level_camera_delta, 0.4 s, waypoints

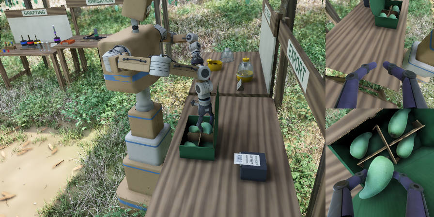R 156 779 1150, 3 100 3, 72 -4 70, 53, tips 0 -35 146, 0 35 147. L 196 739 1748, 5 69 -72, -100 -1 -7, 14, tips 0 15 146, 0 -15 147. Base. Camera 921, -5 49 87, 100 9 0

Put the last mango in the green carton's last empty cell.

R505543496499499498485t500511498i500482496 L500500500500500500501i500499500
